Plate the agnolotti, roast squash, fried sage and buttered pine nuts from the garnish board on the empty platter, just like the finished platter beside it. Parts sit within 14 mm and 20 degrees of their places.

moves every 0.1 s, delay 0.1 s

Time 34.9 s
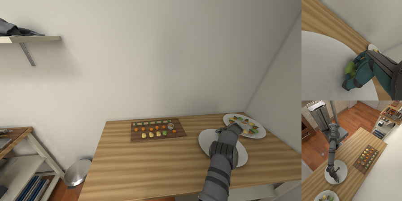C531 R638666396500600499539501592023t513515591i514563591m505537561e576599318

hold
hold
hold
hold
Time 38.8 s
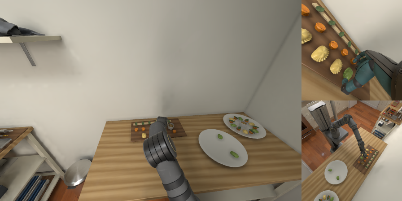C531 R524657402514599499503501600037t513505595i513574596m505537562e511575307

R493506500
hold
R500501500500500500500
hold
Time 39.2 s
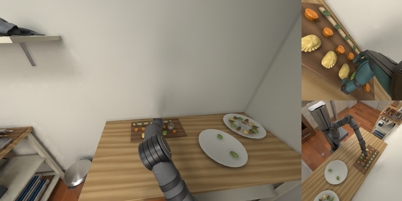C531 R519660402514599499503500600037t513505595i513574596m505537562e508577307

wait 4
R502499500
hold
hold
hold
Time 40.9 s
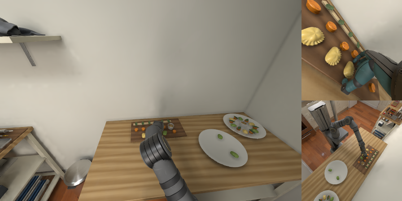C531 R520666402515599499502500600037t513505595i513574596m505537562e509579309

hold
R500501500t500502498i500497497
R499501500t500505495i500495495
R499502500t500505496i500495496
R500502500t500504497i501496498
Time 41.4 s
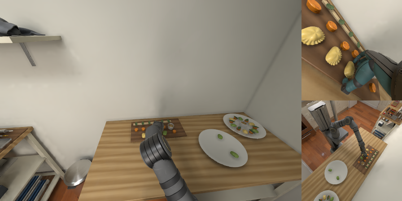C531 R520666402515599499502500600034t513507593i513571593m505537562e508579309

R501502500t500504499i500496500
R501502500i500499500
Rt500503500i500498500m500500499
Rm500500498
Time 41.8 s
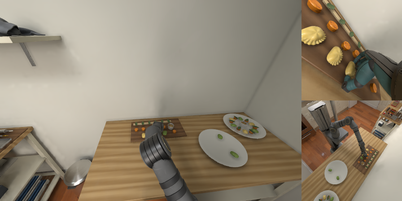C531 R519667402515599499502500600026t513512590i513566592m505537562e508579310

Rt500502500m500500497
hold
R501498500t500502500i500499500
R501494500m500500499
R501485500
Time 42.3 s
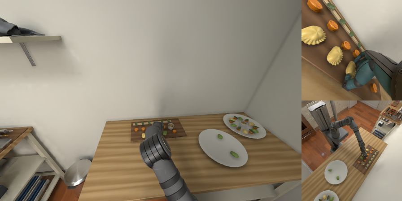C531 R520667402515599499502500600024t513514591i513565592m505537559e508579310

R505475500500499500500
R522469499500497500500i500499499
R544469496500494500500i500498499
R564478494500490500500
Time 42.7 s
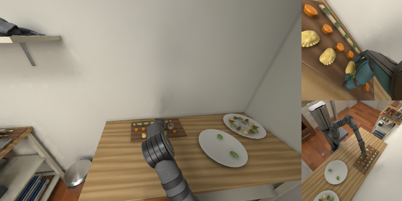C531 R523659402515599500500500600023t513515591i513565591m505537559e510576308

R575487493500486500500t500501500
R579494493500483500500
R581496494501482500500e577491500
R582497493501482500500e571499499
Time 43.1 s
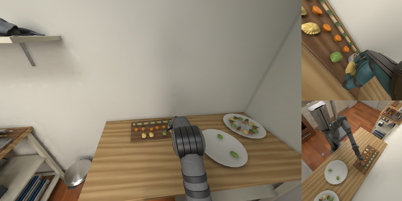C531 R547655400515599502484501599022t513515591i513564591m505537559e532566309

R583497493501482500500m500500501
R583498493500483500500
R584499493500483500500
R583500492500483500500i500500501m500500501
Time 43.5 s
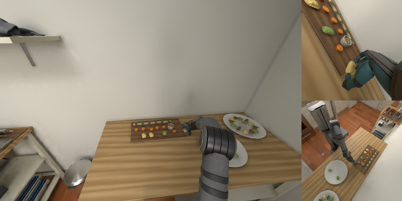C531 R574655398514599505464500593022t513515591i513564591m505537559e554567309

R583502492501483500500
R581506492501483500500m500500501
R577511492500485500500
R561520493500489500500
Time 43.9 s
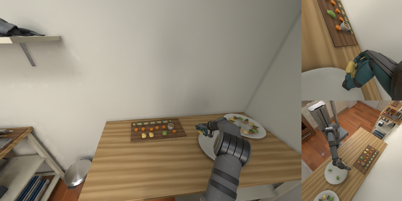C531 R602656396512599508446500584023t513516591i513565592m505537560e571578310

R543527495i500499499
R524526498
R511522499m500500501
R503514500
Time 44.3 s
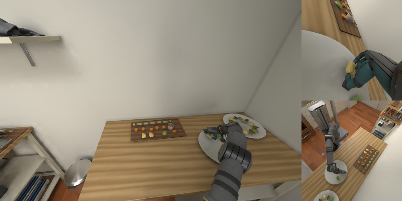C531 R616664394511599509440500580022t513515591i513565591m505537561e581594313

R500509500500500499500
R499505501
hold
hold
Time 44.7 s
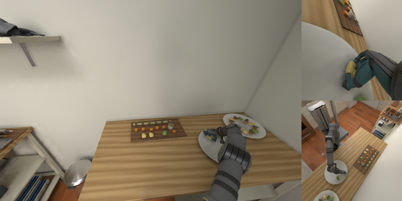C531 R616667394512599509440500580022t513515591i513564591m505537561e582596313

hold
R500499500
hold
hold
R499499500
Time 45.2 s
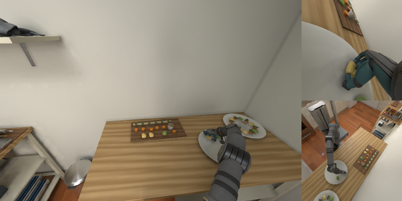C531 R616667394512599509440500580022t513515591i513564591m505537561e582596313

hold
hold
hold
hold
Rt500499500i500500501
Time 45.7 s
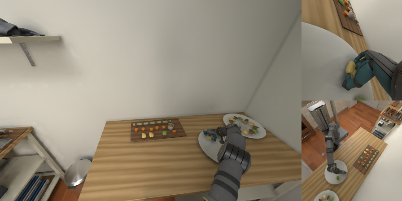C531 R616667394512599509440500580022t513515591i513564591m505537561e582596313

R500499500t500496502i499504502
R500498500t500491504i500507504m500500501
R500497500t500491504i500508504
R500497500
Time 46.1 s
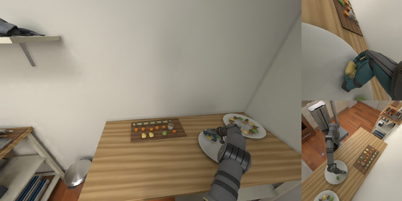C531 R616667394512599509440500580030t513510593i513569594m505537562e582596313

R499495500i500504501
R498486500i500503501
R494476501500499500500
R477470503499495501500i499500500
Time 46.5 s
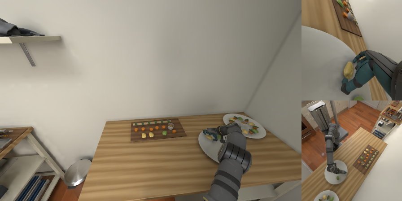C531 R616664394512599509440500580038t513505595i513574596m505537562e581595313

R456471506499491502500i500499500
R437479509498486503500
R426488510497483503500
R422495511496480503500
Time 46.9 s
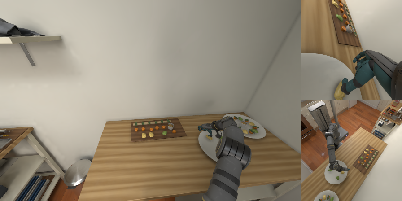C531 R601655396509599509432500573037t513505595i513574596m505537562e577587313

R420498511496480503500
R420500511496479503500
R420499511496479503500
R420500511496479503500e471509518
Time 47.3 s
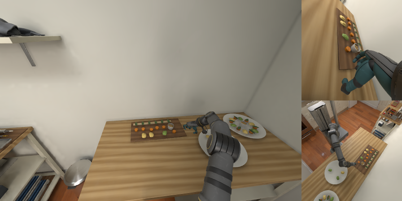C531 R574655400504600506416500555037t513505595i513574596m505537562e569583316

R421500511496480503500
R423502511496481502500
R428504510496484502500
R440507508497489501500
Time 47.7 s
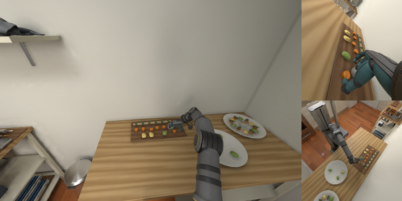C531 R548655403501600502406500534037t513505595i513574596m505537562e559586322

R454509506498494501500
R471509504
R484508502
hold
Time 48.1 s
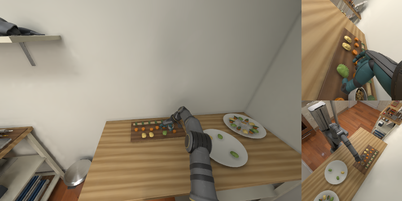C531 R533658405500600499404500527037t513505595i513574596m505537562e552592326

R498503500
hold
hold
hold
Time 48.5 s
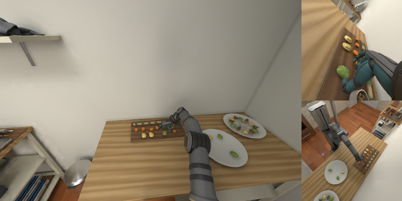C531 R531659405500600499404500527037t513505595i513574596m505537562e552592326

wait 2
R501506500501497500500t500504496i500495495
R501513501501495500500t500505496
R501518501501494500500t500504496i500496496
R500519501501495500500t500502499
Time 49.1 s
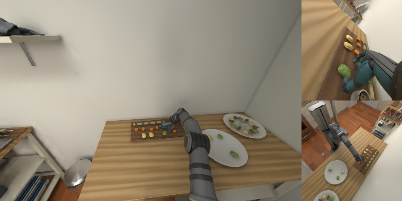C531 R532661405500600500403500524031t513509592i513569592m505537562e552594327

R500515500i500498499m500500498
R500511500m501500500
R500506500t500501500i500498500m500500499
Rt500500499i500501500m500500501
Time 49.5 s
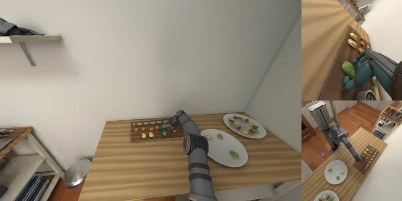C531 R532666406500600501402500520029t513510591i513567591m505537561e552598328

Rt500500499
hold
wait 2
R501499499t500506500i500495500
Rt501511500i501489501
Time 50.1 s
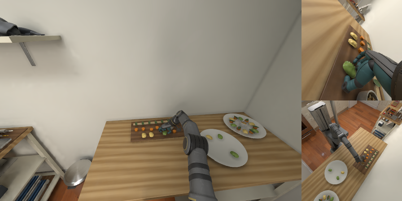C531 R531667406500600501402500520029t513511591i513568591m505537562e552599328

R500499499t500502500i500498500m500500499
Rt500499500i500499500m500500501
Rt500499500i500496500
Rt501502500i501495500m500500501
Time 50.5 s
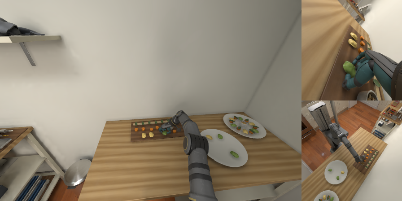C531 R531667405500600501402500520022t513515591i513563591m505537562e552598328

Rt501503500i501495500
Rt500505500
Rt500504500
hold
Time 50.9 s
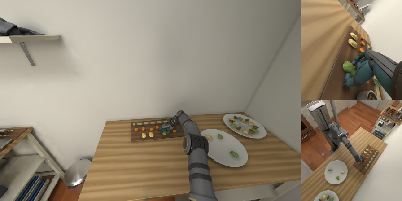C531 R531667405500600501402500520016t514518591i514558592m505537563e552598328

R501498500t500500499i500497499m500500499
R501494500m500500497
R501485499t500500499
R505475498500501500500m500500497
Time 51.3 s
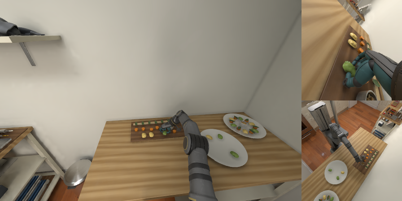C531 R532666405500600501402500520015t514519590i514556591m505537561e552598328

R519469492499506500500i500498500
R537469485499513500500t500501500
R555477478500523500500m500500499
R566487473500530500500t500501500
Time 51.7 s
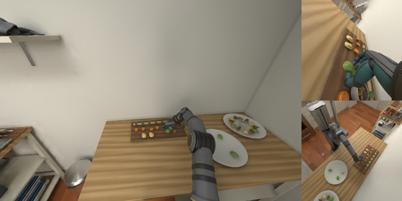C531 R539656402500600500404500529014t514520590i514555591m505537559e554590324

R572494470500535500500i500498500
R575498469499538500500
R576499468499538500500i500499500m500500501
R576500468499538500500e511477473
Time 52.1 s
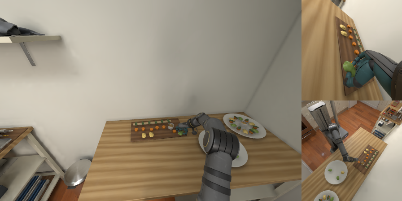C531 R563654393500600501424500565013t514520590i515554592m505537558e562575313

R576500469499538500500
R575501469499538500500m500500501
R572505471500536500500m500500501
R567510473500532500500
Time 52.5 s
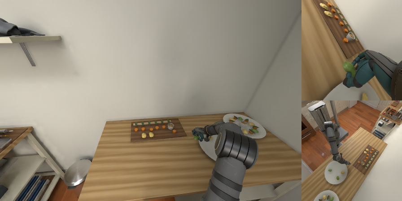C531 R588655383499600500459500591013t514520590i514555592m505537559e566568304

R554519478500523500500m500500501
R539527484500514499500
R522527491
R510523496500503499500m500500501
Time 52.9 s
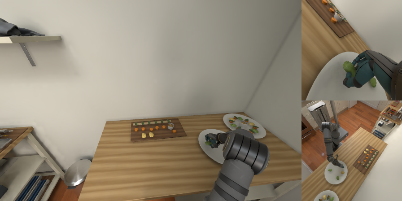C531 R606661376500600500484500599013t514520590i514555592m505536560e571569301

R503515499
R500510500
hold
hold
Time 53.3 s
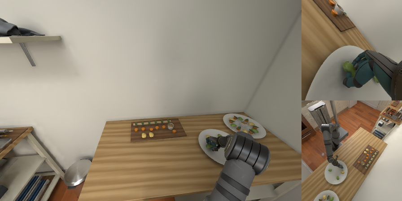C531 R608667375500600500485500599013t514520590i514555592m505536561e574572302

hold
hold
Rt500497502i499504502
R500499500t500490504i499512504m500500501
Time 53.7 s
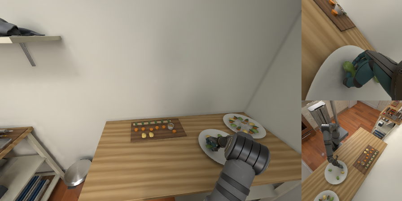C531 R608667375500600500485500599013t514520590i514555592m505536561e574572302

R500497500t499486505i498517504
R499487500t499488503i499516502m500500501
R494477502i499513501
R474472506i500505500
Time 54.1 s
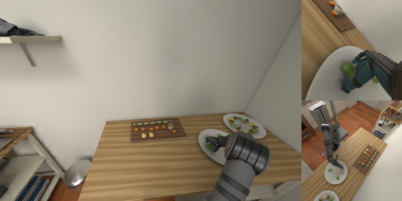C531 R607665375500600500486500599035t513507595i513572596m505536562e574572302

R451475510i500501500
R431484514i500498500
R422491516
R418497517499501500500
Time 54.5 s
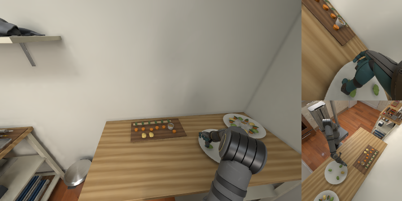C531 R591657378500600500486500599038t513505595i513575596m505536562e566565300

R417499517
R416500517500501501500
R417500516500501501500
R417500516
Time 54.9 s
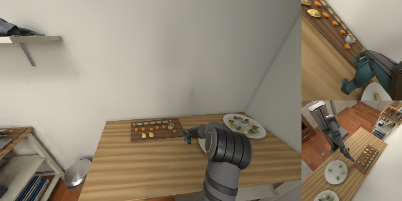C531 R563657384500600500487500599038t513505595i512574596m505536562e555561300

R417500517500501500500
R417500517500501500500
R417499517
R416499517500501500500
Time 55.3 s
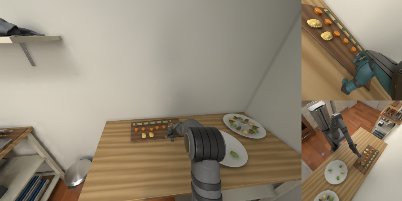C531 R536657389500600499488501599038t513505595i512574596m505536562e540561302

R416499517
R417500516501501500500e435524499
R421501515501501500500
R433504512
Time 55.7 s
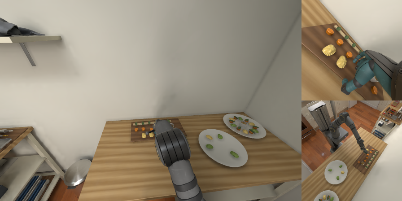C531 R508657395500600499489501599038t513505595i512574596m505536562e520566304

R447506510
R466507506
R481507504
R492505501
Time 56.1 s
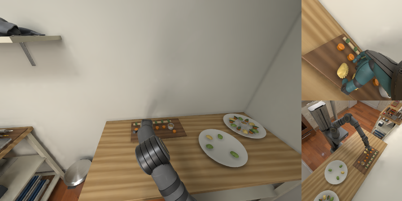C531 R491659398500600500490501599038t513505595i512574596m505536562e506575303

hold
hold
hold
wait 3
R502500501
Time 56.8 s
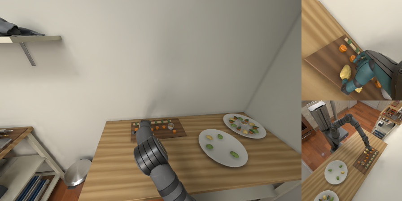C531 R490660398500600500490500599038t513505595i512574596m505536562e505576304

hold
hold
hold
R502504500
R503509500
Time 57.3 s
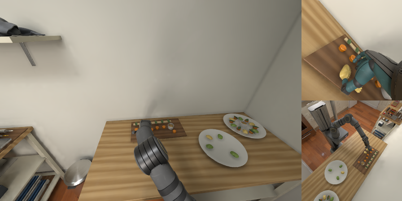C531 R490660398500600500490500599038t513505595i512574596m505536562e505576304

R503513500
R502514500
R501511500
R501508500
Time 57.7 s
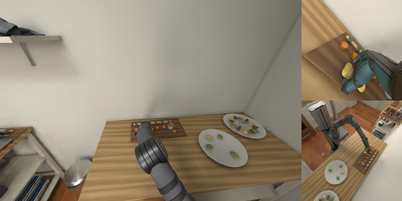C531 R491664398500600500490500599038t513505595i512574596m505536562e505578305

hold
R501502500
hold
hold
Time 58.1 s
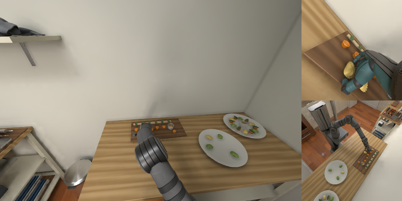C531 R491666398500600500490500599038t513505595i512574596m505536562e505578306

hold
R500500500t500502498i500497497
R500501500t500505495i500495495
Rt500505496i500495496
R500502500t500505497i500496498
R500502500t501504499i501496499
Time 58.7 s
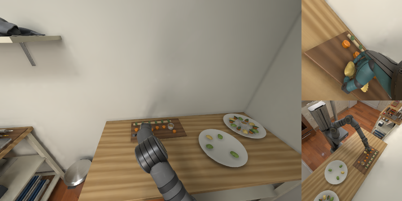C531 R491666398500600500490500599030t513510591i513569592m505536562e505579306

Rt500503500i500499500
Rt500502500i500498500m500500499
Rt500502500i500498500m500500498
R501500500
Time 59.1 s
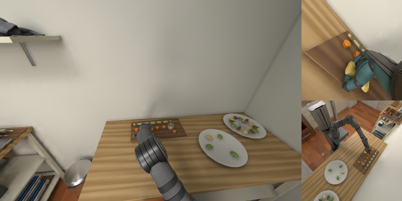C531 R490667398500600500490500599026t513513591i513566591m505536562e505579306

Rm500500498
R501498500t500501500i500498500m500500498
R501494500t500501500
R503484500500501500500t500501500
R508475499t500502500
